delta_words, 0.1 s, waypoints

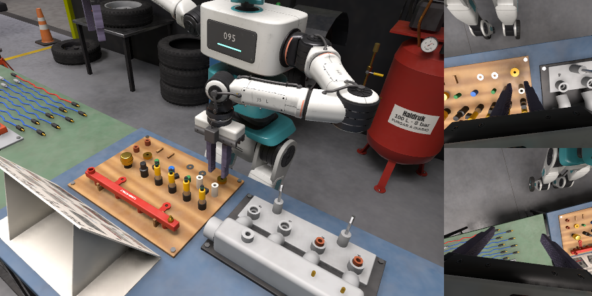R -442 343 1142, 0 100 0, 54 0 -84, 128. L 10 576 671, 1 100 0, 83 -1 -56, 34. Base. Camera 651, 2 60 80, 100 -4 0

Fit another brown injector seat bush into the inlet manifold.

R away 1 tipaway 0 L left 40 down 2 away 34 tipaway 1 tipleft 1 B500500500
